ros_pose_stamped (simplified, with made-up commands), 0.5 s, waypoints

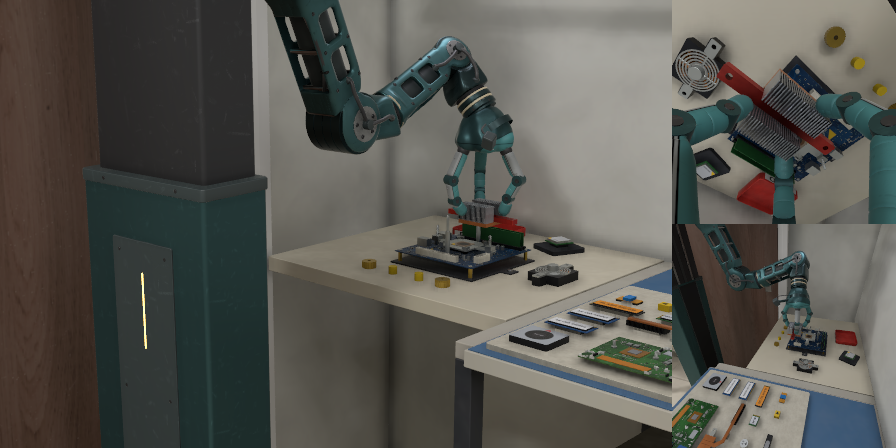R 471 -79 123, 0 0 -100, -14 99 0, 62, tips 0 -38 152, 34 20 152, -35 20 152. Base. Camera -990 -1037 496, 73 64 -23, 66 -75 -1
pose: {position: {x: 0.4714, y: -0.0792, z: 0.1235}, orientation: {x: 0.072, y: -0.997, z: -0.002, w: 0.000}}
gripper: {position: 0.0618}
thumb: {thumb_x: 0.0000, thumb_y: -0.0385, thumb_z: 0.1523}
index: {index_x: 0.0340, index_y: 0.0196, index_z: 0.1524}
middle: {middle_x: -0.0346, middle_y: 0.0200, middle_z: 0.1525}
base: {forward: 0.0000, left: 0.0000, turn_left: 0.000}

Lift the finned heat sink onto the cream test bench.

pose: {position: {x: 0.4050, y: -0.1663, z: 0.0538}, orientation: {x: 0.072, y: -0.997, z: 0.001, w: 0.001}}
gripper: {position: 0.0469}
thumb: {thumb_x: 0.0000, thumb_y: -0.0282, thumb_z: 0.1496}
index: {index_x: 0.0206, index_y: 0.0120, index_z: 0.1486}
middle: {middle_x: -0.0212, middle_y: 0.0123, middle_z: 0.1487}
